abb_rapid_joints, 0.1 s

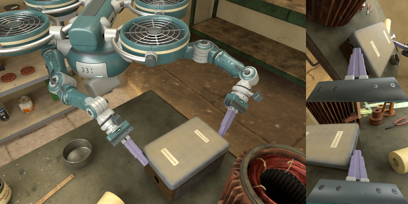R joints 73 -23 -60 44 -129 44 17, 465 252 116, 46 71 -53, 73 -64 -23, 0. L joints 89 98 -90 60 -37 72 -24, 330 507 125, 71 -39 -58, 11 -75 65, 0. Torso joints 537. Camera 885 320 766, -73 -7 -68, -10 100 0
T_ROB_R: MoveAbsJ [73.3,-22.7,-60.1,43.5,-128.8,43.6,16.8], vmax, fine, tool0;
T_ROB_R: g_MoveTo 0.0;
T_ROB_L: MoveAbsJ [89.3,98.4,-89.6,59.9,-37.2,71.6,-24.0], vmax, fine, tool0;
T_ROB_L: g_MoveTo 0.0;
Set_torso [536.8];

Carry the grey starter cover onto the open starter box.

T_ROB_R: MoveAbsJ [75.0,-22.2,-64.3,43.9,-125.1,41.5,19.0], vmax, fine, tool0;
T_ROB_L: MoveAbsJ [89.4,97.8,-89.8,59.6,-36.3,71.9,-24.5], vmax, fine, tool0;
T_ROB_L: g_MoveTo 3.3;
Set_torso [535.2];
